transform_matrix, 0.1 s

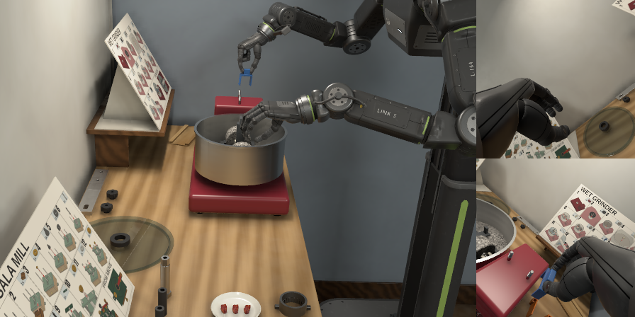R 491 -239 300, 7 20 -98, 97 20 11, 7, tips 13 26 104, 14 53 105, 5 38 53, -8 35 47, -18 35 43. L 501 310 303, 57 0 -82, -82 0 -57, 22, tips 12 -22 104, 18 -57 106, 3 -57 106, -11 -58 102, -23 -59 92. Base. Camera 590 1560 795, -4 -91 -40, -100 3 5
right matrix: -0.216 0.974 0.069 0.491 0.960 0.199 0.197 -0.239 0.178 0.109 -0.978 0.300; gripper: 0.007; thumb: 0.013 0.026 0.104; index: 0.014 0.053 0.105; middle: 0.005 0.038 0.053; ring: -0.008 0.035 0.047; little: -0.018 0.035 0.043
left matrix: 0.001 -0.818 0.575 0.501 -1.000 0.001 0.003 0.310 -0.003 -0.575 -0.818 0.303; gripper: 0.022; thumb: 0.012 -0.022 0.104; index: 0.018 -0.057 0.106; middle: 0.003 -0.057 0.106; ring: -0.011 -0.058 0.102; little: -0.023 -0.059 0.092
base: 0.000 0.000 0.000

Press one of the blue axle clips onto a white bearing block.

right matrix: -0.211 0.973 0.092 0.492 0.960 0.189 0.207 -0.183 0.184 0.132 -0.974 0.340; gripper: 0.000; thumb: 0.015 0.040 0.100; index: 0.016 0.039 0.100; ring: -0.009 0.036 0.046
left matrix: 0.000 -0.818 0.575 0.501 -1.000 0.002 0.003 0.310 -0.004 -0.575 -0.818 0.304; index: 0.018 -0.056 0.106
